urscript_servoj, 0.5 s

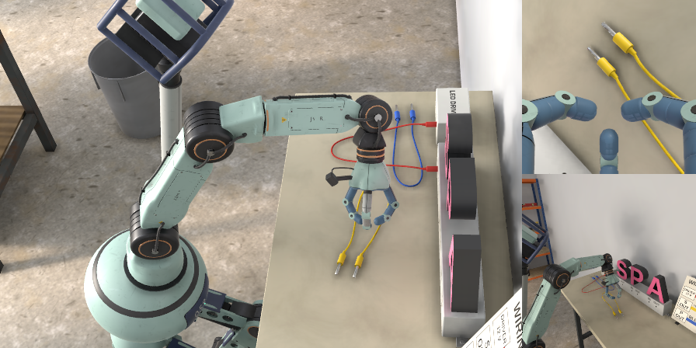R joints -27 13 76 -37 90 -68, 509 81 928, 9 -53 -84, -13 83 -54, 26, tips 0 -21 133, 18 11 133, -18 10 133. Torso joints 11. Base. Camera 813 -894 2227, -33 60 -73, 93 35 -14
servoj([-0.4792, 0.2288, 1.3298, -0.6523, 1.5692, -1.1819])
rq_move(209)
set_thumb([0.000, -0.021, 0.133])
set_index([0.018, 0.011, 0.133])
set_middle([-0.018, 0.010, 0.133])
set_torso([0.011])
set_base([0.000, 0.000, 0.0000])

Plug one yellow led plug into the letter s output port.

servoj([-0.4052, 0.2534, 1.3482, -0.6102, 1.5667, -1.0914])
rq_move(208)
set_index([0.018, 0.011, 0.132])
